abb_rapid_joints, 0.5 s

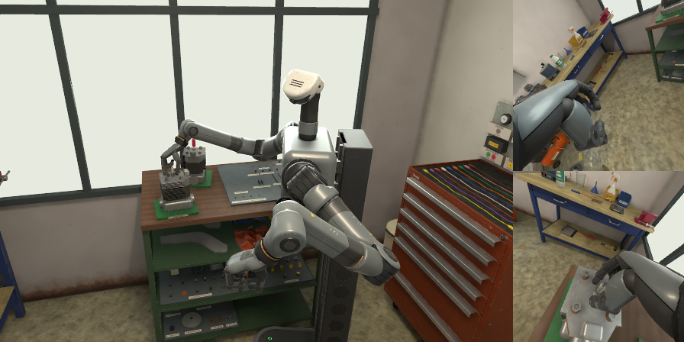R joints 28 50 -9 96 65 -79 15, 625 -308 191, -14 27 -95, 97 22 -9, 11, tips 14 26 123, 25 63 125, 6 44 75, -13 40 66. L joints -47 36 78 139 98 -93 -20, 217 511 285, 0 0 -100, -98 19 0, 10, tips 18 -28 107, 26 -65 109, 6 -44 75, -13 -40 67. Torso joints 727. Camera 148 1248 957, 5 -90 -43, -100 -7 2
T_ROB_R: MoveAbsJ [27.6,49.6,-8.6,96.3,65.4,-78.7,14.8], vmax, fine, tool0;
T_ROB_R: g_MoveTo 10.8;
T_ROB_R: Set_thumb [14.4,26.4,123.5];
T_ROB_R: Set_index [25.0,63.4,124.8];
T_ROB_R: Set_middle [5.6,43.9,75.1];
T_ROB_R: Set_ring [-13.1,40.4,66.2];
T_ROB_L: MoveAbsJ [-47.5,36.1,77.8,138.8,98.0,-92.7,-19.7], vmax, fine, tool0;
T_ROB_L: g_MoveTo 10.1;
T_ROB_L: Set_thumb [17.6,-27.8,107.4];
T_ROB_L: Set_index [25.6,-65.0,109.0];
T_ROB_L: Set_middle [5.6,-43.8,74.6];
T_ROB_L: Set_ring [-13.1,-40.3,66.7];
Set_torso [726.9];

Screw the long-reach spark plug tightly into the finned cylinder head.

T_ROB_R: MoveAbsJ [23.9,51.3,-5.4,98.6,67.1,-79.0,13.6], vmax, fine, tool0;
T_ROB_R: g_MoveTo 9.2;
T_ROB_R: Set_thumb [17.6,28.9,123.4];
T_ROB_R: Set_index [25.0,63.9,124.7];
T_ROB_R: Set_middle [5.6,43.8,74.7];
T_ROB_R: Set_ring [-13.2,40.4,66.1];
T_ROB_L: MoveAbsJ [-47.6,35.9,78.1,139.3,98.2,-92.8,-19.5], vmax, fine, tool0;
T_ROB_L: g_MoveTo 10.3;
T_ROB_L: Set_thumb [17.6,-27.6,107.5];
T_ROB_L: Set_index [25.4,-65.1,108.7];
T_ROB_L: Set_middle [5.6,-43.9,74.2];
T_ROB_L: Set_ring [-13.1,-40.2,66.8];
